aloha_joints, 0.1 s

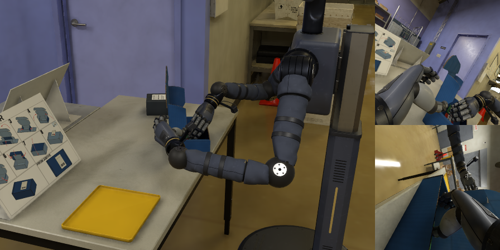R joints 29 25 -52 107 59 -50 -67, 464 49 817, 52 30 -80, -31 94 15, 60, tips 13 9 124, 21 84 125, 4 84 125, -13 86 122, -28 87 109. L joints -4 39 9 94 133 -60 -22, 471 270 947, 1 -99 -17, -92 6 -40, 61, tips 15 -9 124, 21 -85 125, 4 -85 125, -13 -85 122, -28 -87 110. Torso joints 666. Base. Camera -48 1661 1572, 30 -87 -39, -95 -32 1
[-0.061, 0.679, 0.155, 1.643, 2.321, -1.044, -0.383, 0.64, 0.015, -0.009, 0.124, 0.021, -0.085, 0.125, 0.004, -0.085, 0.125, -0.013, -0.085, 0.122, -0.028, -0.087, 0.110, 0.511, 0.437, -0.906, 1.867, 1.029, -0.881, -1.168, 0.62, 0.013, 0.009, 0.124, 0.021, 0.084, 0.125, 0.004, 0.084, 0.125, -0.013, 0.086, 0.122, -0.028, 0.087, 0.109, 0.666, 0.000, 0.000, 0.000]

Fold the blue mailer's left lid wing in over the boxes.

[-0.058, 0.695, 0.104, 1.648, 2.311, -0.972, -0.246, 0.64, 0.015, -0.008, 0.124, 0.021, -0.085, 0.125, 0.004, -0.085, 0.125, -0.013, -0.086, 0.122, -0.028, -0.088, 0.109, 0.501, 0.437, -0.909, 1.820, 1.090, -0.855, -1.218, 0.65, 0.033, 0.007, 0.124, 0.021, 0.084, 0.125, 0.004, 0.084, 0.125, -0.013, 0.086, 0.122, -0.028, 0.087, 0.109, 0.665, 0.000, 0.000, 0.000]
